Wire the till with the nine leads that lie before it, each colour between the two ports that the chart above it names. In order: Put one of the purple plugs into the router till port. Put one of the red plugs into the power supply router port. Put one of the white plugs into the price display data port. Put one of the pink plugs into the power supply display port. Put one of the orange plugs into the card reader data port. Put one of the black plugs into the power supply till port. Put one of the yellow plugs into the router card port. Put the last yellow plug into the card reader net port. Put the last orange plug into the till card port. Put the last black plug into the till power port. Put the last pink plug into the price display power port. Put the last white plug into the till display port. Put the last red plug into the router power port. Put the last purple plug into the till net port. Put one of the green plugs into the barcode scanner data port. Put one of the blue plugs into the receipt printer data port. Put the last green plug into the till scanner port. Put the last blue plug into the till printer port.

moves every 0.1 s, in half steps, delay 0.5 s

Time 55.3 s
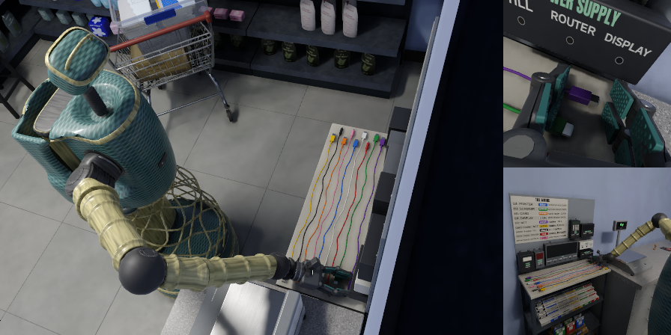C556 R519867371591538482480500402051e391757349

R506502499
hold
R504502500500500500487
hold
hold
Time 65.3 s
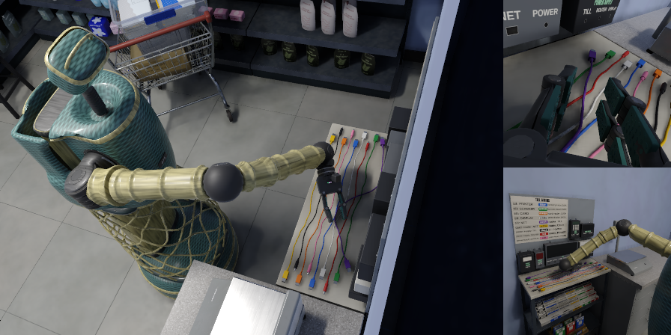C556 R520859426514543411401499484036e435767410

R505518463481500498500
R502514484488500497500
R501504497
hold
hold
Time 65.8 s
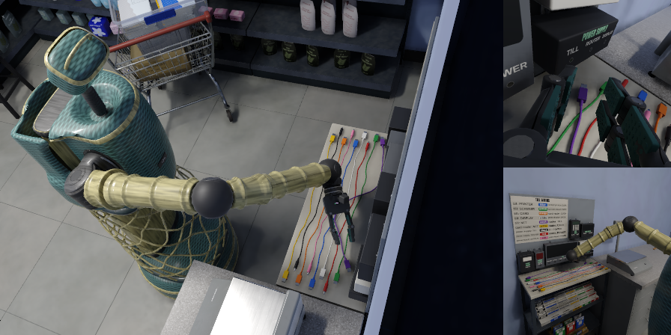C556 R524855402513538409401499485036e432765402

R497520479500494500485
R497538460500488500500
R497540469500490500500
R498532490
R499524503
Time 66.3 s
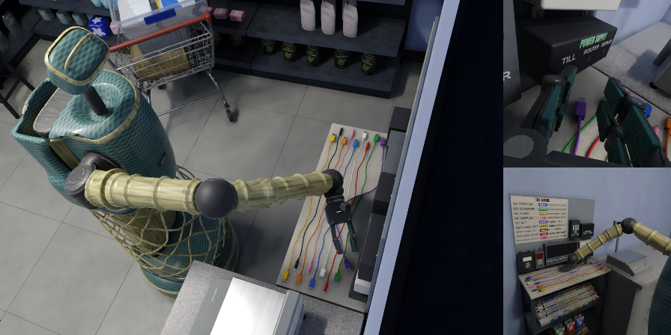C556 R524857398514531406401500486036e433768403

R499518503
R499512498
R499510498
hold
R500510500
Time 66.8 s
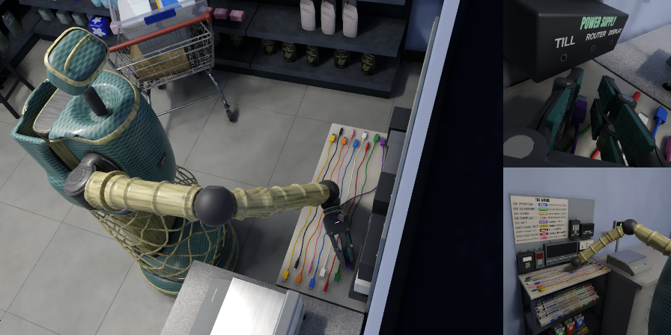C556 R524866393519531407402500480021e433771399

hold
hold
R500506500503500501479
R500504500
R500504500502500499500
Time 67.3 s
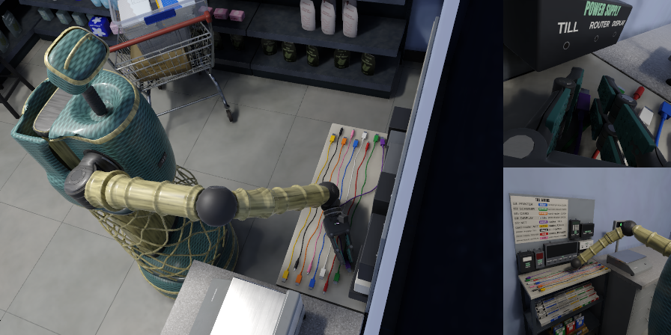C556 R524868393519531407402500480021e433773399

hold
hold
hold
hold
R492484501502502499500
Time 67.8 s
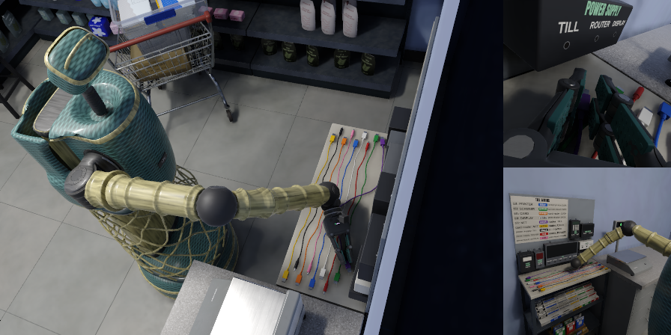C556 R524868393519531407402499480015e433772399

R479462503502504499500
R468436508500496500500
R459422512500486500500
R449424519500476500500
R440430523500470500500
R437438526500468500500
R438442528500466500500
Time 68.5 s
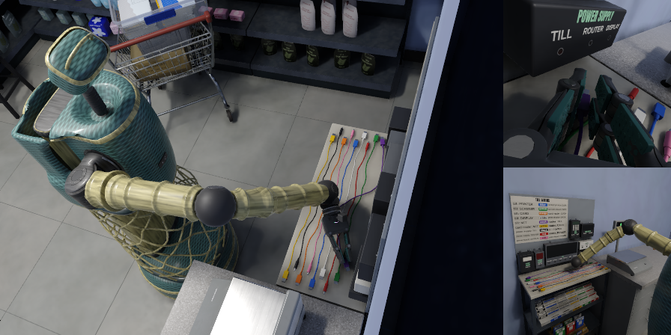C556 R520860393520532407402500479015e430765397

R440448527499466503500
R442454526501464502500
R447458524500464500500e433438469
R454460519500466500500
R465464516500466500500
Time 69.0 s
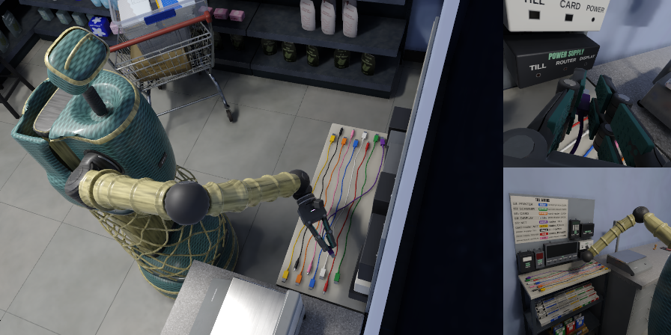C556 R506843399543532415411500455015e414741387

R476470511500464500500
R495478502500462500500
R513488494500464500500
R545498482500466500500
R571510472500468500500e481526458
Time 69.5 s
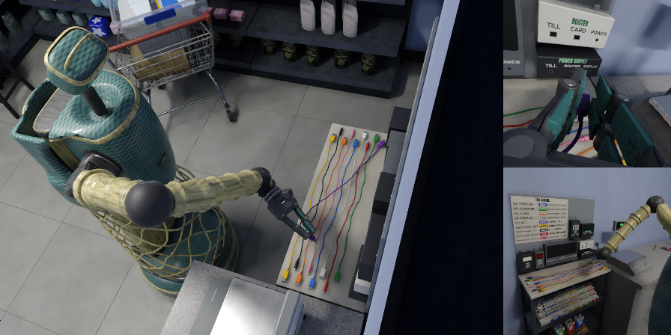C556 R492831405568531434430500428015e396726378

R580518468500476500500e500530471
R575520471500486500500
R560516477
R541512484500500500500
R521506493
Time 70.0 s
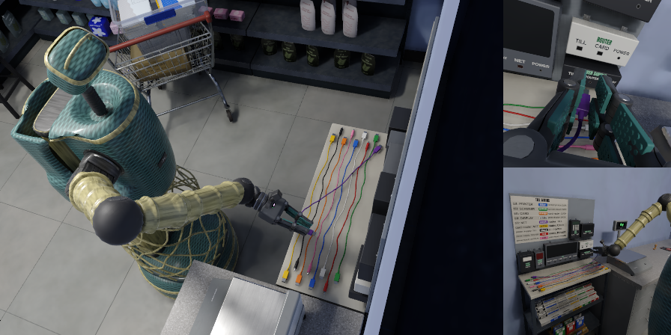C556 R496827404586531459457499410015e385726365

R507502497
hold
R500500500
hold
hold
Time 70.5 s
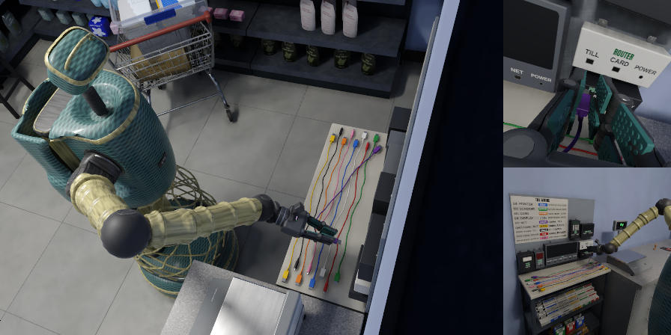C556 R512831398589531466465499407015e389732364

hold
R501500502
hold
hold
hold
R524494491
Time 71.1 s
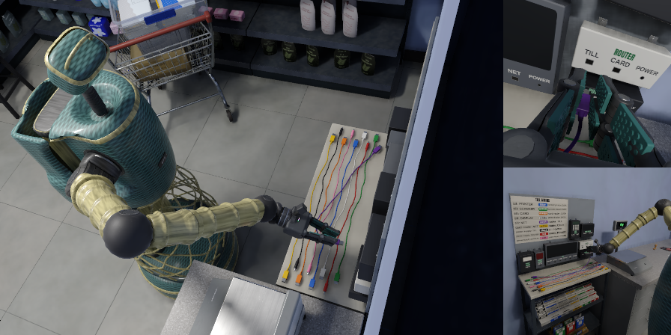C556 R512832398589531466464500407015e389732364

R548488480e514502511
R555490477e517504512
R549494482e518508510
R538496487
R528498489
R519500494
R514500496
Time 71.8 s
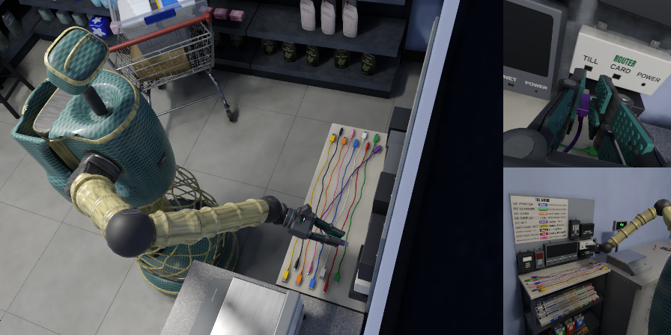C556 R521830394589532466464500407015e392733365

R512500497
R511500495
R509500496
hold
hold
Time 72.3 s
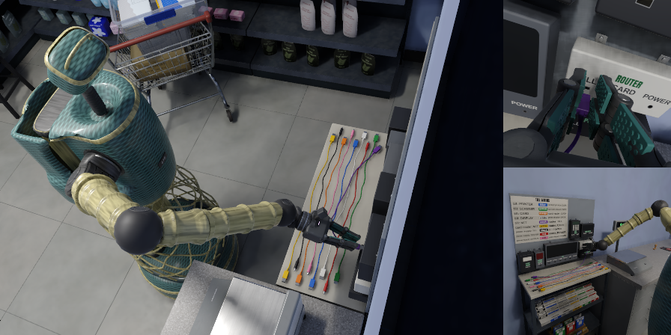C556 R528830392589532466464499407015e395735367

R512500497
R519500494
R521500493
R523502492
hold
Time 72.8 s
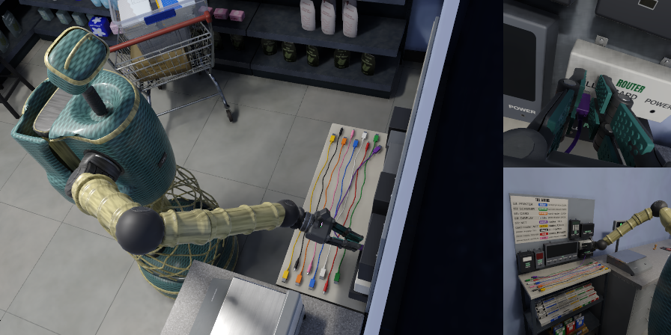C556 R529830391589532466465500406015e395736367

hold
hold
R507502497
R498500501
R496500502
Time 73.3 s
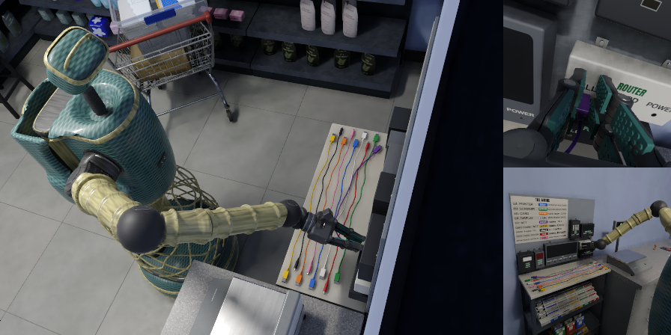C556 R531830390588533466464500407015e396736367

hold
hold
R499500503500500500510
hold
hold
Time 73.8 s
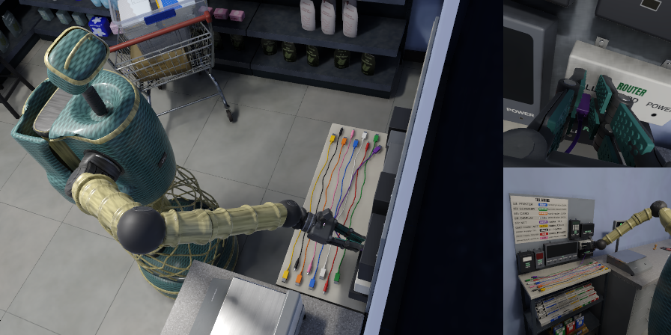C556 R531830391589532466464500407015e396736367

hold
hold
hold
hold
hold
hold
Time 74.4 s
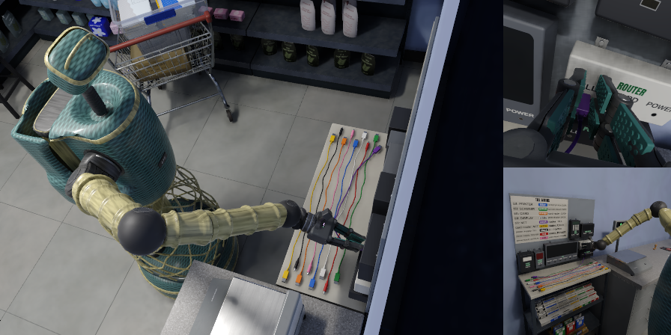C556 R531830391589531466464500407016e396737367

hold
R472494511501502502511e490482507
R446488520502508504500e480468509
R432486524502518505500e485458524
R427490524505528511500
R427496524506534513500
R427498522507536510500
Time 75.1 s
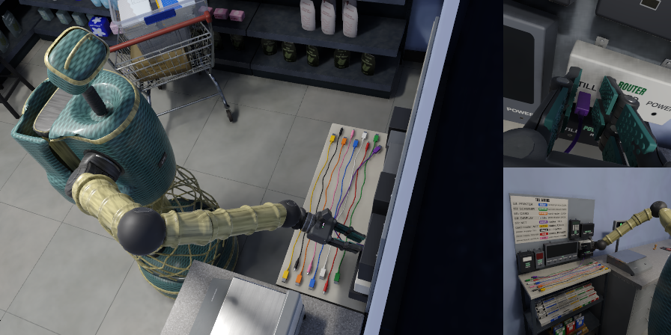C556 R528830391588532466464500407026e395735367

R426502520507538510500
R422504518507538510500e508472542
R422510518506538508500
R422518516504538505500
R427530504502540504500
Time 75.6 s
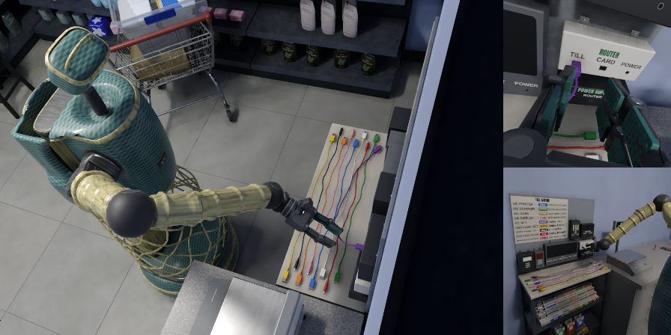C556 R509828397575540447442500418036e392724375

R440542494501540502500
R477552478498540501500
R512556464496540500500
R536552459496538500500
R548544461493536499500
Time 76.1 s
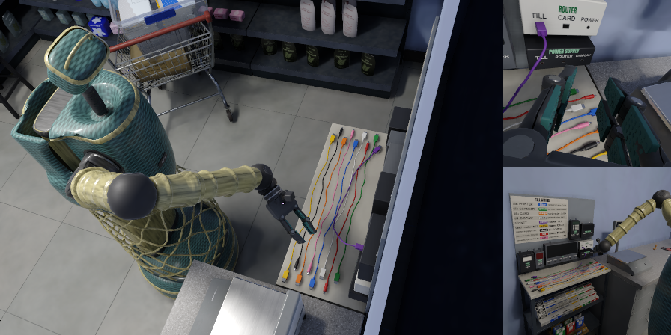C556 R488832401550547428418500443036e395721383

R551536463490536498500
R554534464488536497500
R557534465486534498500
R553534467487532499500
R541530475488528499500
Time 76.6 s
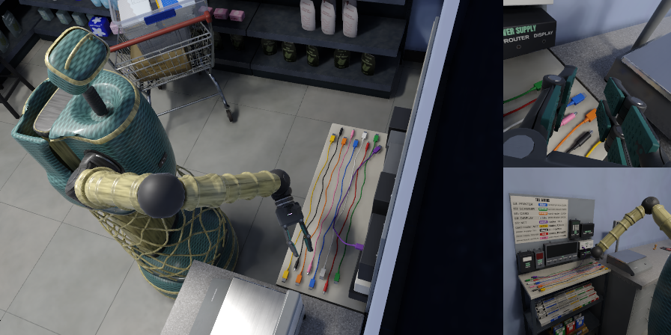C556 R491845391522544413403499475036e411734389

R528526485491520500500
R515514493494510501500
R504504498
hold
hold
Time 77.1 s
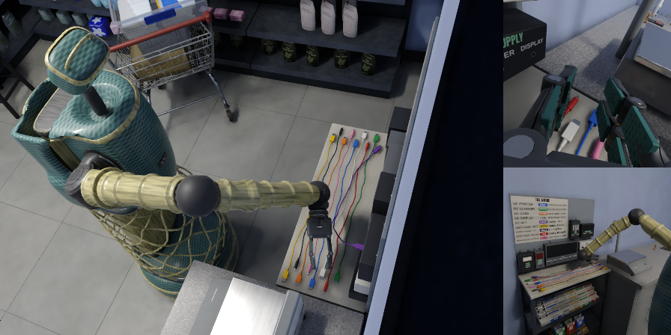C556 R505855382493534406400499508036e427755398

hold
hold
R498510486500514500480
R498520470500526500500
R500528465500530500500e519544513
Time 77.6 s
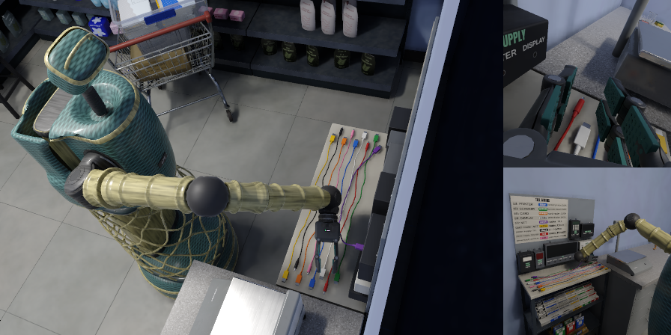C556 R507857382488532406401499512036e429759400

R497526469500530500500e521536528
R498524486500518500500e518522536
R500524496e514508535
R501522502e510508522
R500518500e505510506
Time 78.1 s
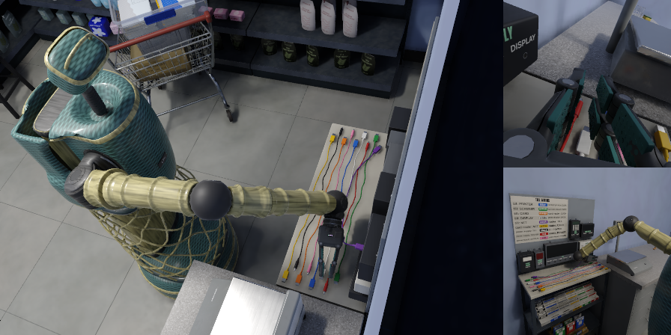C556 R506861376474532409404499528016e432766401

R500514500
R500508500
hold
R498502501
R498502501500500500484
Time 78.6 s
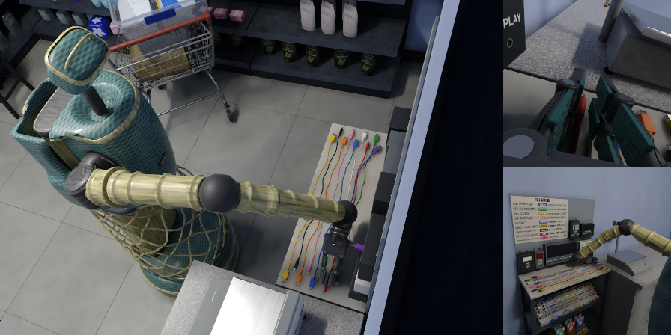C556 R506867374466532411406499535016e435770407

hold
hold
hold
hold
hold
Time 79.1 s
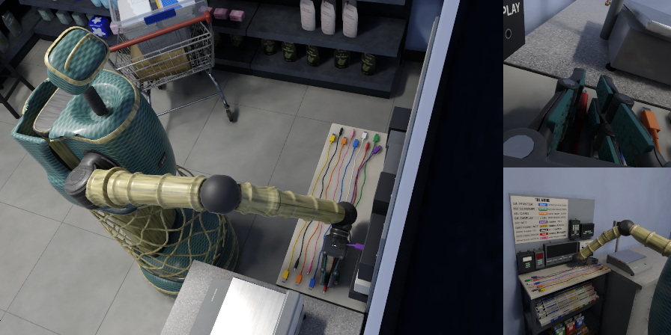C556 R506868374467532411406500535016e435771407

hold
hold
R484482507
R467464515
R462454517500490500500
R464460517500480500500
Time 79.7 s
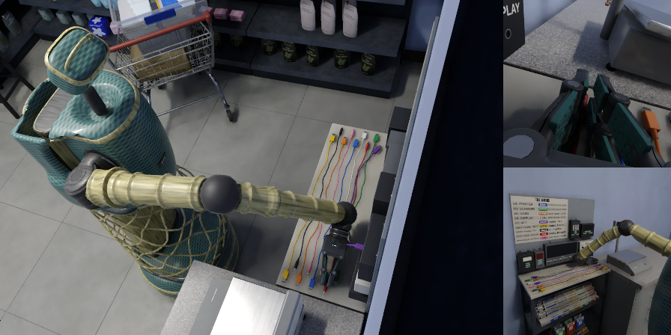C556 R506868374467532411406500535010e435771407

R470468516500472500500
R475476513500468500500
R477480513500466500500
R476480515500464500500
R476482515500464500500
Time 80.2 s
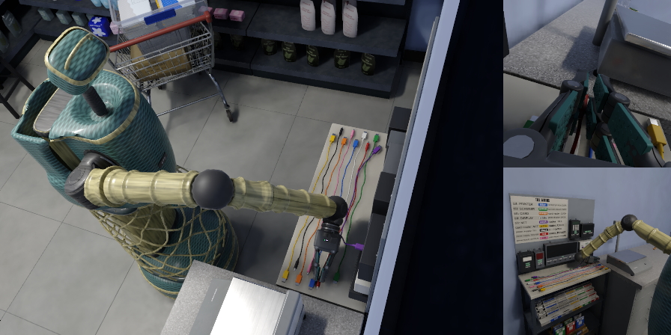C556 R499860377475532409404500527010e431757406

R476482515501464502500
R474484516501464502500
R474486516500464500500
R475488518500464500500
R477490522500464500500
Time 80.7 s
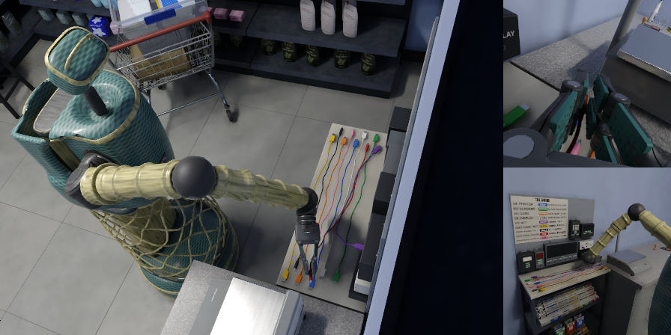C556 R492854382510531406401500490010e422740406

R476492524500464500500
R478494523500464500500
R490500522500464500500
R505504522500464500500
R521508512500464500500e485500467
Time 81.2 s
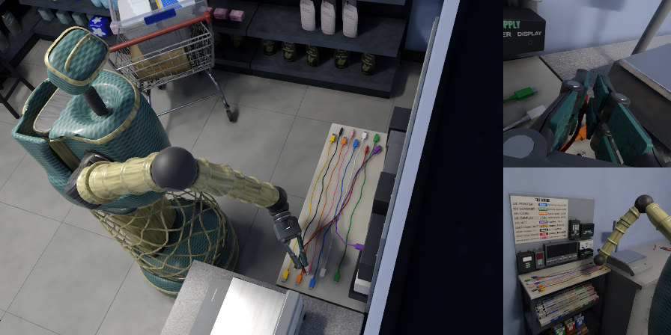C556 R485851387542531415410500456010e413727404

R531508501500464500500e477516429
R535508495501462502500e469524407
R535506491500462500500e461530395
R535502491500462500500e459524411
R535502491502462499500e464516435
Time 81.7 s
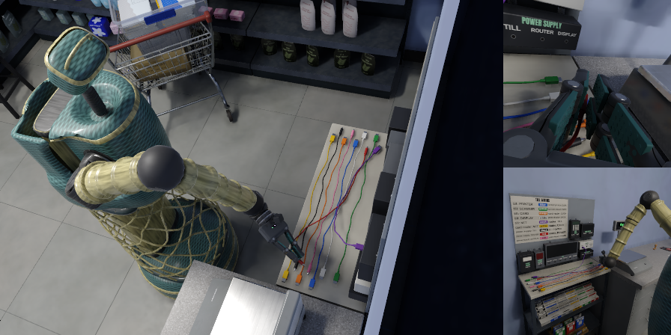C556 R485851392565531431428500431010e408723400

R541502488502470499500
R547502483500480500500
R543502483500488500500
R534500487
R518498492
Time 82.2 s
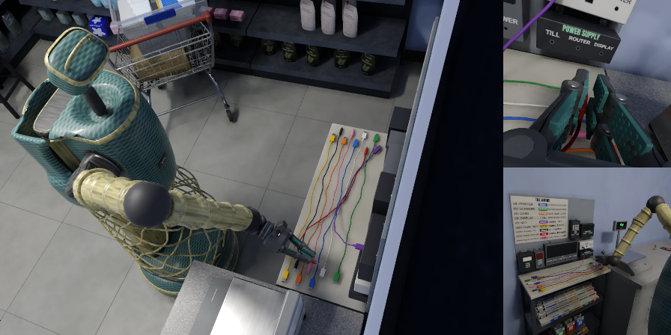C556 R494852390585532457455499411010e399729378

R505498498e505498506
hold
hold
hold
hold
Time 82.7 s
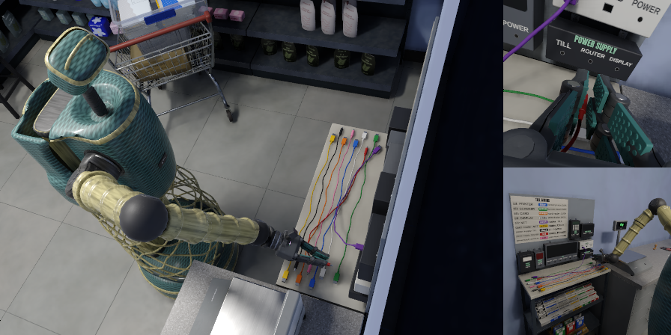C556 R504853387589532466465500406010e398732373

R500498500
hold
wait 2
R524496489
R548492480
R558494478e515510509
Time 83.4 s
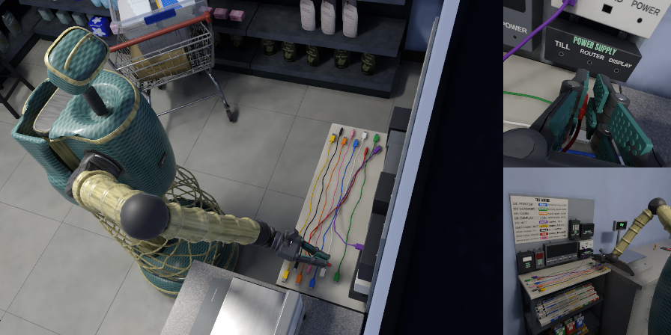C556 R504852387589532466464500407010e398732374

R553496482e517510512
R542496485
R528496489
R519498494
R514500496
R512500497
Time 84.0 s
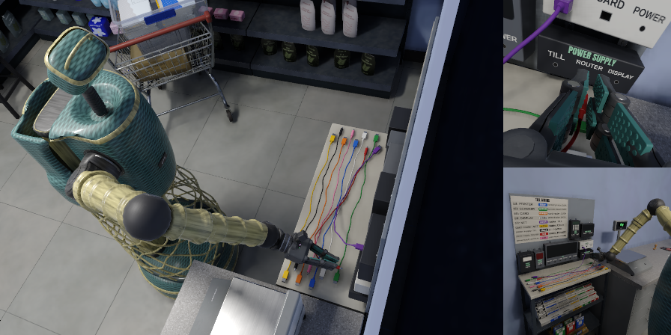C556 R514851383589532466464500407010e401734375

R512500497
hold
hold
hold
R512500497
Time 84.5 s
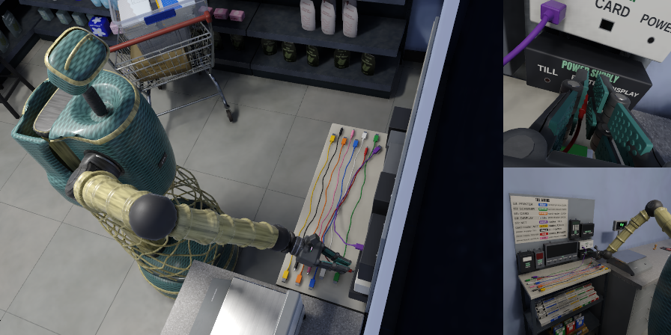C556 R520851380589532466464500407010e402736375

R516500493
R520500491
R523500492
R516500493
hold
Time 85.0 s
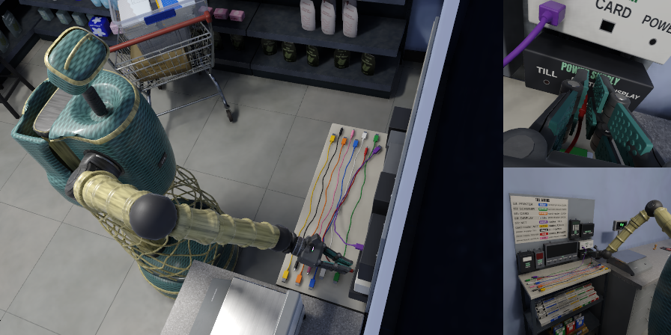C556 R521851380588533466464500407010e403736376

hold
R505500498e507502506
R498500501
R496500502
hold
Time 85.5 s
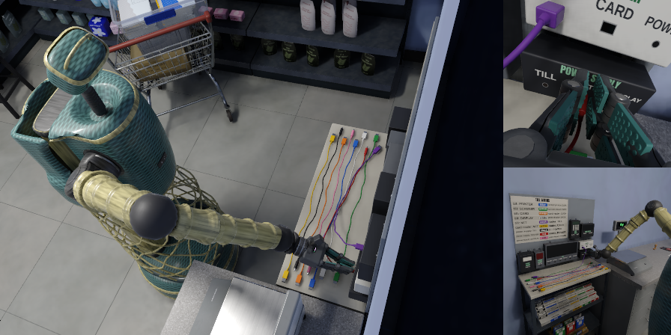C556 R522851380588534467465500406010e403736376

hold
R498500501500500500510
hold
hold
hold
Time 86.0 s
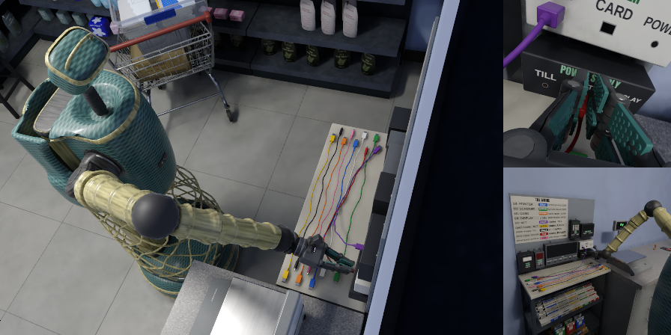C556 R522851380589531466464500407010e403736376

hold
hold
R472492511501504502506
R446488522502510504500
R437486526502520505500e496458539
R443488524504532509500e506454561
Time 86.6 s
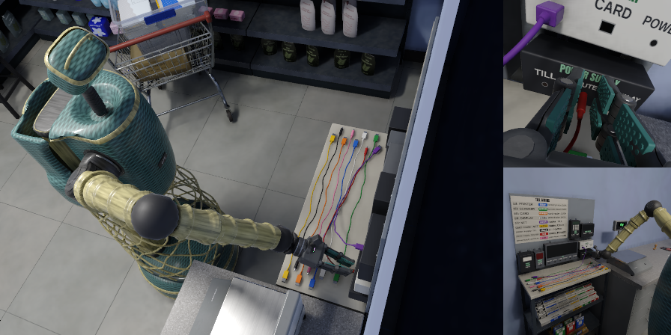C556 R522851380589531466464500407020e403736376

R445492523505538511500e508458567
R444494521507538510500e509464564
R442494522506538508500
R441494525506540508500
R442496526506540508500
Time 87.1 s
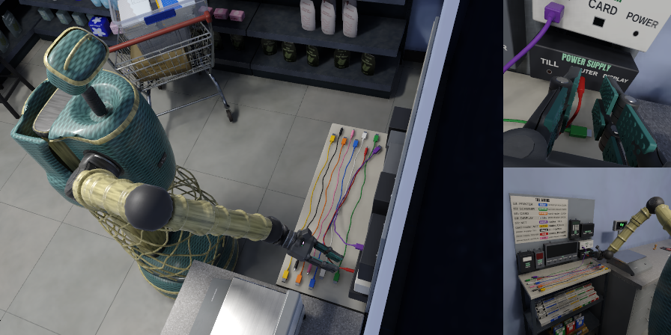C556 R510849384582536455452500413026e402728383

R444496526505540506500
R441498525503540503500e513492543
R443502528503540501500e517498543
R452508530501540502500e526510539
R469516529501542502500e537522538
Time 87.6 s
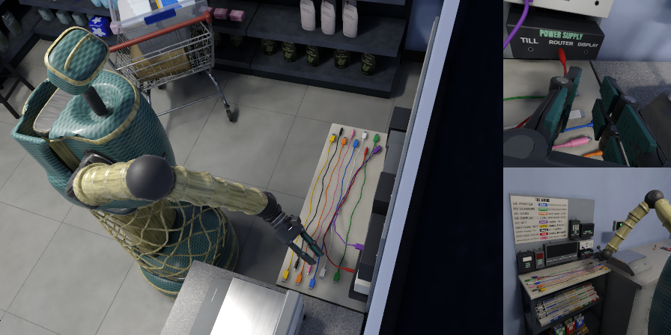C556 R494847390559545433425500434026e403720396

R506520513498542501500e549540535
R540520497496540500500
R554518489493540499500
R555514486491538500500
R553512487491536500500
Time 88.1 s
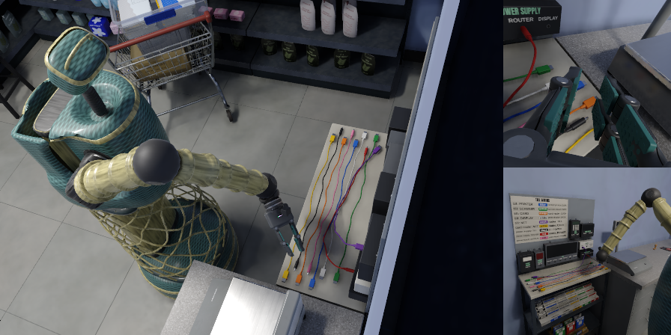C556 R481849398527547416405500469026e409721407

R552512485489536500500
R554512484487536501500
R552514485487534501500
R546514486489530500500
R537514490490526502500
